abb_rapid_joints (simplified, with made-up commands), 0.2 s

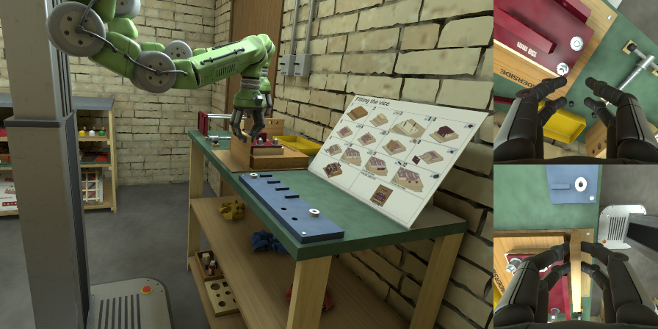R joints -14 -32 86 57 123 143 -43, 440 -110 961, 0 0 -100, -100 0 0, 8, tips 18 -12 146, 18 12 146, -18 11 146, -18 -12 146. L joints -10 6 76 26 52 -137 2, 564 113 999, 0 0 -100, -50 86 0, 27, tips 18 22 146, 18 -21 147, -18 -22 147, -18 22 147. Torso joints 765. Base. Camera 92 -975 1153, 37 88 -29, 93 -36 8
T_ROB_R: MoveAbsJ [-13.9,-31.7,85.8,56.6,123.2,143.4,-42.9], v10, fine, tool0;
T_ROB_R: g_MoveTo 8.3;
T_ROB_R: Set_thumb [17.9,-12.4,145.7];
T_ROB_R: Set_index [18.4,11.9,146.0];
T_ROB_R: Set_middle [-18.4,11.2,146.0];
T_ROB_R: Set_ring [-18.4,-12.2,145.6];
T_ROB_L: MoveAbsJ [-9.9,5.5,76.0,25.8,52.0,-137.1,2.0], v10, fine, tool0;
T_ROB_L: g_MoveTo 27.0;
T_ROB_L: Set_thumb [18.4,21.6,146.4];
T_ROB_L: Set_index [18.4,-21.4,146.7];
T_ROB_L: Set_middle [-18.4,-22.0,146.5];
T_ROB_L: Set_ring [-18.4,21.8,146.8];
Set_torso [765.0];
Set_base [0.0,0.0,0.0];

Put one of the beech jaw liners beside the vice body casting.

T_ROB_R: MoveAbsJ [-13.8,-31.7,85.6,56.8,123.4,143.3,-42.9], v10, fine, tool0;
T_ROB_R: g_MoveTo 0.0;
T_ROB_R: Set_thumb [18.1,12.2,132.9];
T_ROB_R: Set_index [18.4,-22.1,124.3];
T_ROB_R: Set_middle [-18.4,-23.4,124.2];
T_ROB_R: Set_ring [-18.4,21.1,125.0];
T_ROB_L: g_MoveTo 27.8;
T_ROB_L: Set_thumb [18.4,22.3,147.2];
T_ROB_L: Set_index [18.4,-21.7,146.8];
T_ROB_L: Set_middle [-18.4,-22.4,146.7];
T_ROB_L: Set_ring [-18.4,21.5,146.9];
Set_base [0.0,0.1,0.0];
